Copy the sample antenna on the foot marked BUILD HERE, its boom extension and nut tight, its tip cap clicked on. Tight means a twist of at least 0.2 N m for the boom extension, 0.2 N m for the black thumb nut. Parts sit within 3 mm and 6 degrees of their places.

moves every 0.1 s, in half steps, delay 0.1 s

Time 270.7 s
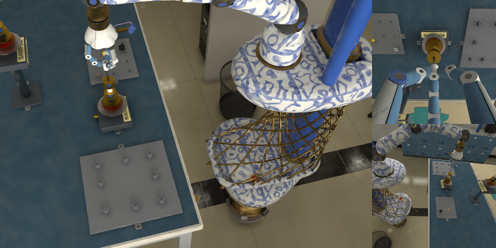C555 R450736477500600500475500403013t500486646i512507646m486507646e532673484

hold
R500516500
R499534502i494494496
R499550502
R500554500
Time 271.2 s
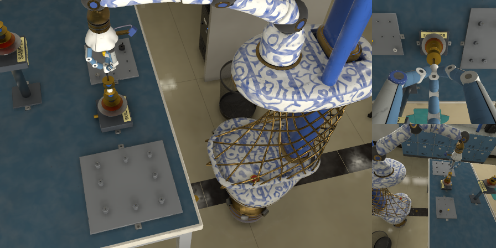C555 R450740477500600500475500403013t500486646i512507646m486507646e531673483

R500542500
R500526500t500505498i495496497m505497497
Rt500502499i498499499m502499499
Rt500499500i501500500m499500500
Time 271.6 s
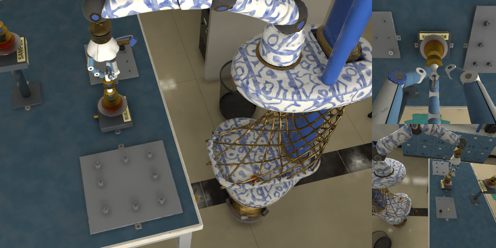C555 R450749477500600500475500403013t500486646i513507646m487508646e531675482

Rt500499500i501500500m499501500
Rt500498500i501501500m498501500
Rt500498500i502501500m498501500
Rt500497500i503502500m497501500
